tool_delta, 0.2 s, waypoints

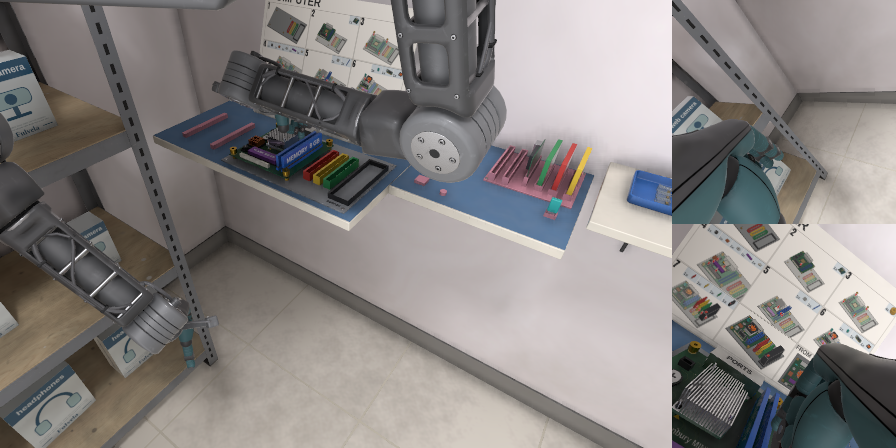R -71 408 785, 15 97 20, 56 -25 79, 0, tips 21 44 80, 18 46 124, 6 43 74, -10 40 66. L -307 732 498, 0 100 -1, 34 -1 -94, 96, tips 15 12 123, 21 -106 124, 4 -106 125, -13 -107 122. Camera 1364, 0 64 77, 100 0 0

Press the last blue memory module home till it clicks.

R500500500502499501500t500500500i500502500m500500500r500500500 L500500500
